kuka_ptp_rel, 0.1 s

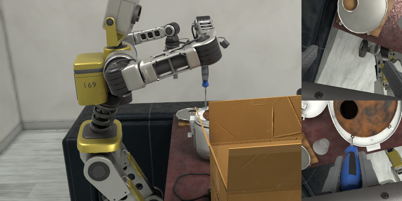R joints 106 11 -85 95 -74 94 -83, 376 33 319, 1 3 -100, -20 -98 -3, 24. L joints 132 98 -120 128 93 -103 31, 287 390 241, 0 0 -100, 0 -100 0, 110. Torso joints 397. Base. Camera 97 -1621 817, 3 94 -33, 100 -6 -7

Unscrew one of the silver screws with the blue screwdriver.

R: PTP_REL {A1 -0.86, A2 -0.40, A3 0.94, A4 -0.42, A5 -0.66, A6 1.05, A7 -11.58}
R: GRIP(0.0)
